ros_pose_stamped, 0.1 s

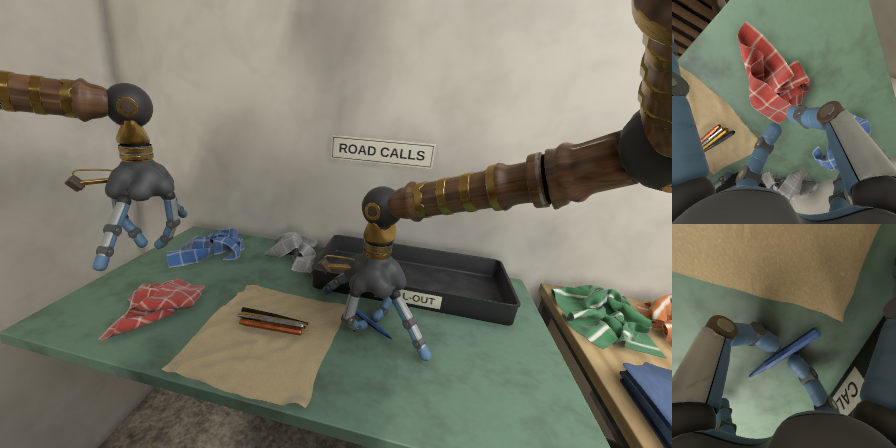R 590 -132 0, 0 0 -100, 85 -53 0, 23, tips 0 -21 162, 145 0 158, 0 21 162, -146 0 158. L 508 360 158, 0 -1 -100, -18 98 0, 18, tips 0 19 179, 146 0 158, 0 -19 179, -143 0 160. Base. Camera -42 -196 485, 90 22 -36, 26 -96 6
right_pose: {position: {x: 0.5898, y: -0.1323, z: -0.0001}, orientation: {x: -0.873, y: -0.487, z: 0.000, w: 0.001}}
right_gripper: {position: 0.0228}
right_thumb: {thumb_x: 0.0000, thumb_y: -0.0211, thumb_z: 0.1624}
right_index: {index_x: 0.1454, index_y: -0.0001, index_z: 0.1576}
right_middle: {middle_x: -0.0003, middle_y: 0.0213, middle_z: 0.1624}
right_ring: {ring_x: -0.1459, ring_y: 0.0001, ring_z: 0.1575}
left_pose: {position: {x: 0.5084, y: 0.3595, z: 0.1582}, orientation: {x: 0.090, y: -0.996, z: 0.003, w: 0.002}}
left_gripper: {position: 0.0177}
left_thumb: {thumb_x: 0.0000, thumb_y: 0.0187, thumb_z: 0.1789}
left_index: {index_x: 0.1458, index_y: -0.0001, index_z: 0.1576}
left_middle: {middle_x: -0.0001, middle_y: -0.0185, middle_z: 0.1785}
left_ring: {ring_x: -0.1433, ring_y: 0.0001, ring_z: 0.1600}
base: {forward: 0.0000, left: 0.0000, turn_left: 0.000}

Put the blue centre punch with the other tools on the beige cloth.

right_pose: {position: {x: 0.5899, y: -0.1328, z: -0.0021}, orientation: {x: -0.873, y: -0.487, z: 0.000, w: 0.001}}
right_gripper: {position: 0.0226}
right_thumb: {thumb_x: 0.0000, thumb_y: -0.0198, thumb_z: 0.1631}
right_index: {index_x: 0.1457, index_y: -0.0001, index_z: 0.1573}
right_middle: {middle_x: -0.0003, middle_y: 0.0199, middle_z: 0.1630}
right_ring: {ring_x: -0.1469, ring_y: 0.0001, ring_z: 0.1573}
left_pose: {position: {x: 0.5086, y: 0.3596, z: 0.1580}, orientation: {x: 0.090, y: -0.996, z: 0.002, w: 0.002}}
left_gripper: {position: 0.0179}
left_thumb: {thumb_x: 0.0000, thumb_y: 0.0178, thumb_z: 0.1780}
left_index: {index_x: 0.1455, index_y: -0.0002, index_z: 0.1578}
left_middle: {middle_x: 0.0000, middle_y: -0.0189, middle_z: 0.1787}
left_ring: {ring_x: -0.1465, ring_y: 0.0001, ring_z: 0.1569}
base: {forward: 0.0000, left: 0.0001, turn_left: 0.000}
